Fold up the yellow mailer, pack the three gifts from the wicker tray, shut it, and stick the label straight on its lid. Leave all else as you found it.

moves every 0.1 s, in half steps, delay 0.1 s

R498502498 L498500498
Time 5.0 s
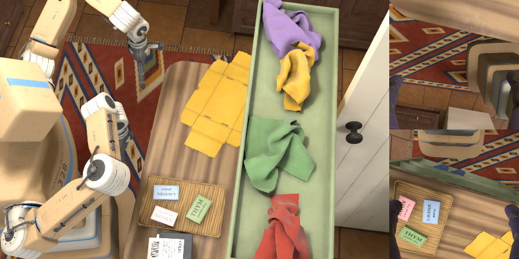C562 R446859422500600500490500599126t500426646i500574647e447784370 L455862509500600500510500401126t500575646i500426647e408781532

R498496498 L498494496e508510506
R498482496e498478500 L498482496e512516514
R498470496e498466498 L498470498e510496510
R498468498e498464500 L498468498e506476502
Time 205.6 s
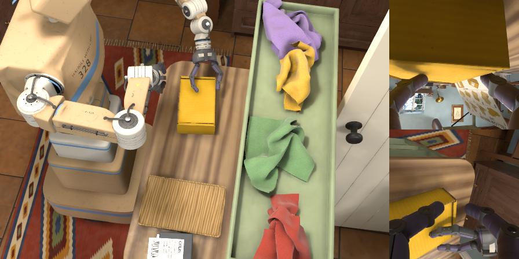C562 R474875508524580555504443582025t500479646i500520646e455808417 L516893509510557419599506516067t500541646i500459646e470830602

hold
hold
hold
R491504456506508498500t500498500i500502500e483506448 L500476504502494504500t500488500i500512500
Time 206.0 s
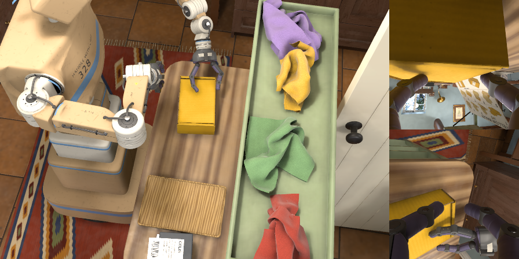C562 R473874508523580555503443582025t500479646i500520646e455808417 L516892509510557418599505516066t500541646i500459646e470830602

R487506412512514498500e460518395 L502450504504486512500
R482506394516516496500e440524375 L498448500504482518500t500488500i500512500
R482508396516518496500 L492468500504478524500t500496500i500504500
R482508400514518496500 L490478502504476526500t500491498i500513497
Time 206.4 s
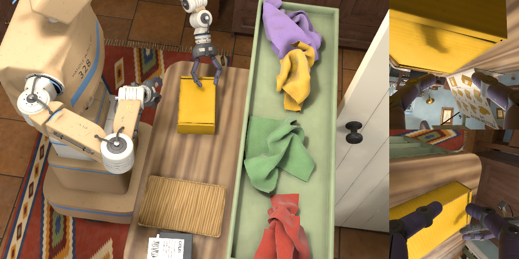C562 R470875488533573560512434574029t500477646i500522646e443813392 L516884510513561422594518529041t500529646i500471646e470825605

R484508398514516496500 L490482504504476528500t500495500i500504500
R484508396514516496500 L490486504504474528500i500504500
R484508398514516496500 L490486502504476528500t500492498i500511498
R484508400514518498500 L490488504504476526500t500481493i500527490
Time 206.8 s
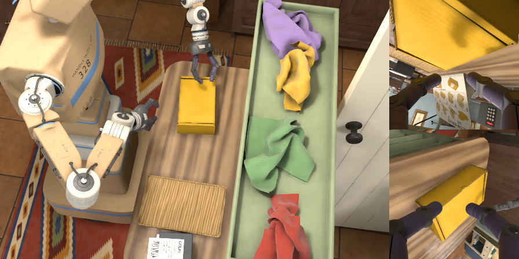C562 R468876466542566562518427565029t500477646i500522646e417820371 L514880511514566426581535547027t500522646i500478646e470823606

R484508398516518498500 L488488504504476526500t500502501i500499501
R484506400514516496500 L490488504504476526500t500508503
R484508398514516496500 L490488502504476528500
R484508400514518496500 L490490504504476528500
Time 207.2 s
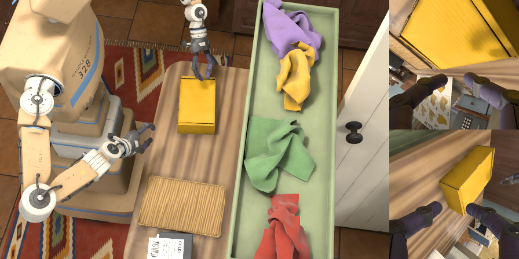C562 R465877446551559563524420556029t500477646i500522646e395819364 L512877511514571431565547560023t500521646i500481646e470821605

R484508400514518496500 L490488504504476526500
R484508398516518496500 L490488504504476526500
R486508400516518496500 L490490504504476528500
R484508400514518496500 L490488504504474528500
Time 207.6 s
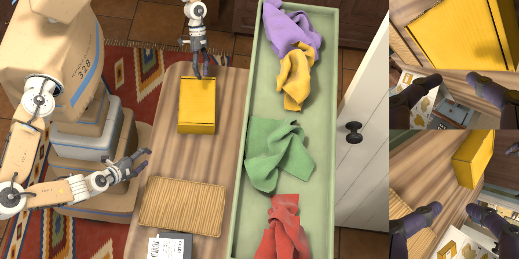C562 R462878423561550561528414543029t500477646i500522646e375814364 L510875512511575435542555572029t500523646i500478647e471818603

R484508400514518494500e462492507 L490488504506474528500
R484508400514518494500e468500506 L490488506506476528500
R484506400514518496500 L490488504504476528500
R484506402514518496500 L490490504504476526500
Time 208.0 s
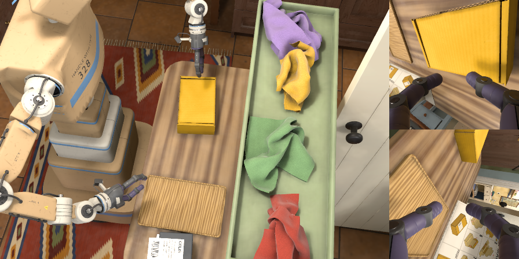C562 R459879401571542557530409529029t500477646i500522646e366811366 L508872513507580440515558580029t500523646i500478647e473816600

R484508402514518496500 L490492506504478524500e504480488
R486508402514516496500 L494494504502486514500
R487506404514516496500
R489506426510514496500 L498502502500500502500
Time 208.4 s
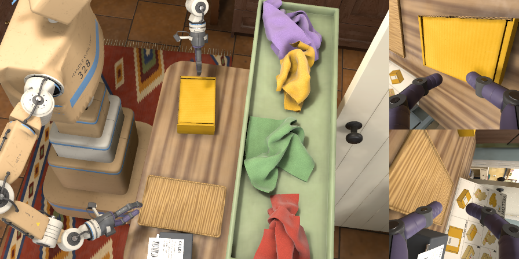C562 R456880376579533552530406514029t500477646i500522646e367814366 L507870514504582443495557582029t500523646i500478647e474813598

R493504450508512496500
R493504458508510498500
R495508454506510498500e544516495
R495506456502510498500e568526493
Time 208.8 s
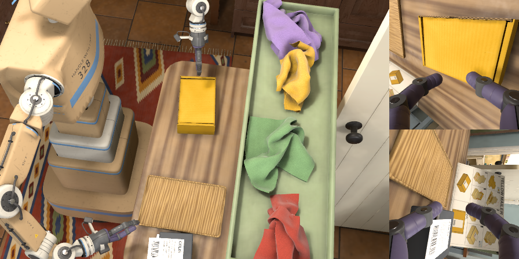C562 R455881365583530547530405507029t500477646i500522646e373818364 L507870514503582443495557582029t500523646i500478647e474813598

R496500468502506498500e566530497
R496500488506502496500
R498500494506502496500
R496502488506504496500
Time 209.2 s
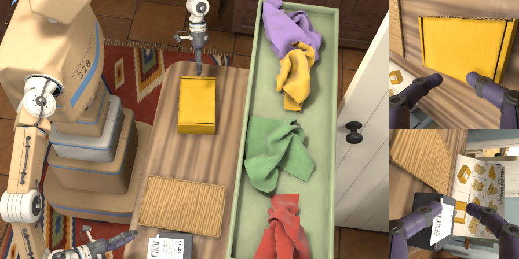C562 R454881359584528546530405504029t500477646i500522646e384825364 L507870514503582443495557582029t500523646i500478647e474813598

R498500482504504496500
R496502478504504498500
R498502476504504498500
R496504476504504498500e486538514
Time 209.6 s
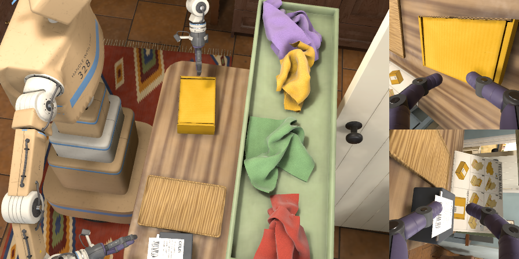C562 R454881356586526544529404500029t500477646i500522646e382830366 L507870514503582443495557582029t500523646i500478647e474813598

R494502478502506498500e484528508
R494500488e494512504
hold
R500500500
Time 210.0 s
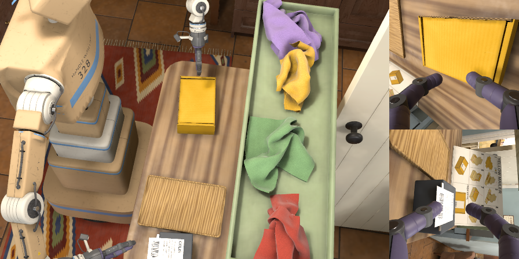C562 R453881352587525543528404498029t500477646i500522646e379837368 L507870514503582443495557582029t500523646i500478647e474813598

hold
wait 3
R498500502
hold
R500500502
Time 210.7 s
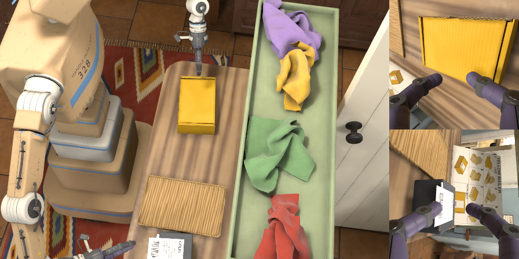C562 R453881352587524542528404498029t500477646i500522646e379837368 L507870514503582443495557582029t500523646i500478647e474813598

hold
R498500502
R498502502
R510526502500500498500
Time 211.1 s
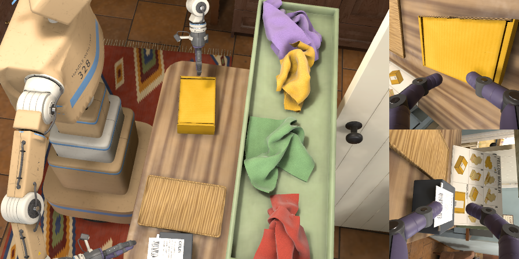C562 R453881352587524542528404498029t500477646i500522646e379836368 L507870514503582443495557582029t500523646i500478647e474813598

R526554500498500494500e523580534
R540560495e537576537
R548546495500500496500
R550528497 L498502504
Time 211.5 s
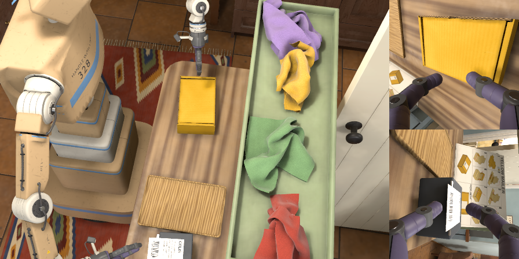C562 R459889352588522543525403499029t500477646i500522646e384849373 L507870514503582443495557582029t500523646i500478647e474813598

R542512497
R522504498
R506502498
hold
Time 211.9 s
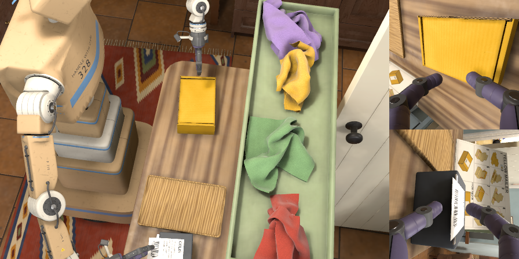C562 R467893352588521543524403499029t500477646i500522646e391853376 L507870514503582443495557582029t500523646i500478647e474813598

hold
Rt500503500i500497500
Rt500504500i500496500
Rt500504500i500496500
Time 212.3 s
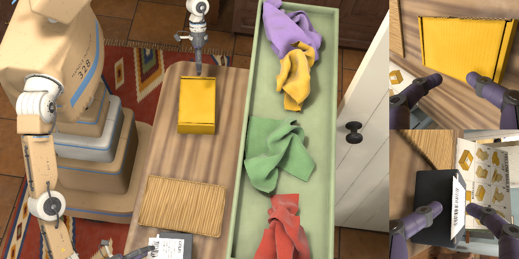C562 R467893351588521543524403499026t500478646i500521646e391853376 L507870514503582443495557582029t500523646i500478647e474813598

Rt500504500i500496500
Rt500504500i500496500
Rt500504500i500496500
Rt500504500i500496500
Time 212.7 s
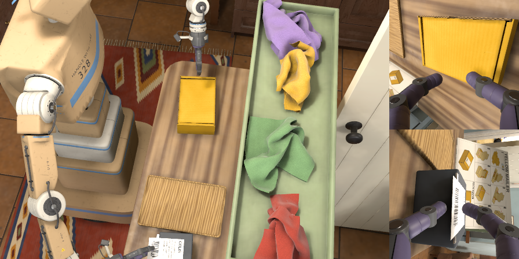C562 R467893351588521543524403499016t500484646i500517646e391853376 L507870514503582443495557582029t500523646i500478647e474813598

Rt500504500i500496500
Rt500504500i500496500
Rt500504500i500496500
Rt500504500i500496500
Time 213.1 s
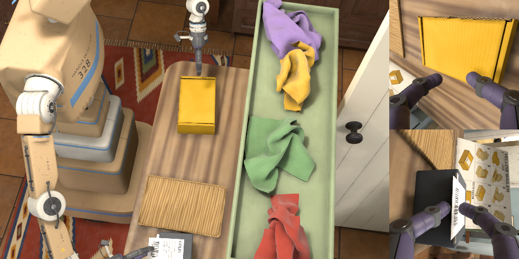C562 R467893351588521543524403499007t500488646i500512646e391853376 L507870514503582443495557582029t500523646i500478647e474813598

Rt500504500i500496500
Rt500504500i500496500
Rt500504500i500496500
Rt500501500i500497499
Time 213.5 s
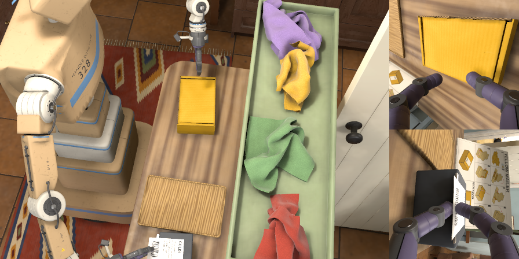C562 R467893351588521543524403499000t500493646i500509647e391853376 L507870514503582443495557582029t500523646i500478647e474813598

Rt500508496i500486493
Rt500516491i500475486
Rt500520488i500471482
hold
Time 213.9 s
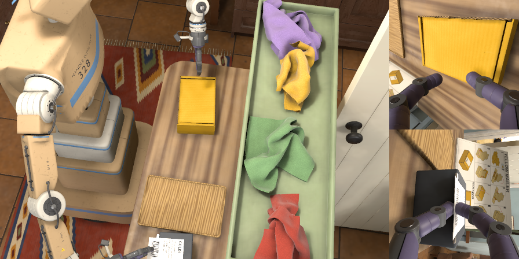C562 R467893351588521543524403499000t500494645i500507646e391853376 L507870514503582443495557582029t500523646i500478647e474813598

R494496500i500471483
R490488500
R482476500i500472483
R472462500
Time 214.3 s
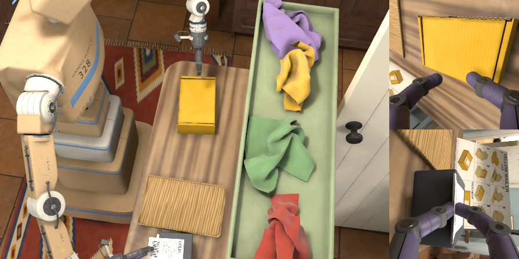C562 R467892351588521542524403499000t500495645i500506646e390852375 L507870514503582443495557582029t500523646i500478647e473813598

R468440506t500518490e455416457
R466424515e449372449
R479432540e457362459
R497454570
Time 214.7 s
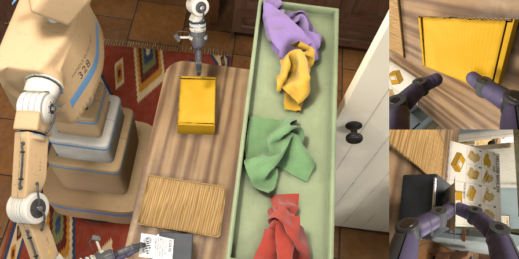C562 R460878353588522542524403499000t500495644i500506646e379827365 L507870514503582443495557582029t500523646i500478647e474813598

R511478592
R520490600
R522498606
R524500606
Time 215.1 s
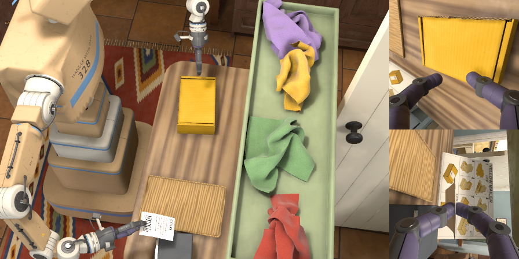C562 R464873372588521542524403498000t500495644i500506646e377812364 L507870514503582443495557582029t500523646i500478647e474813598

R524500604
R524500604
R524500604500496500500
R526500604
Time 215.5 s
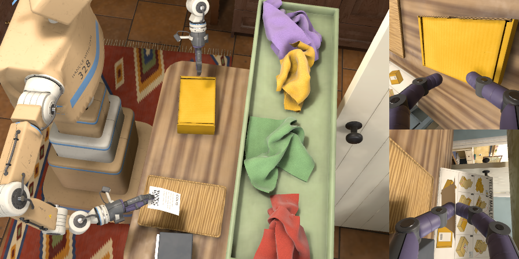C562 R469873394588521542524403499000t500495644i500506646e378812364 L507870514503582443495557582029t500523646i500478647e474813598

R526500602
R524500602
R524500600
R524500600500498498500
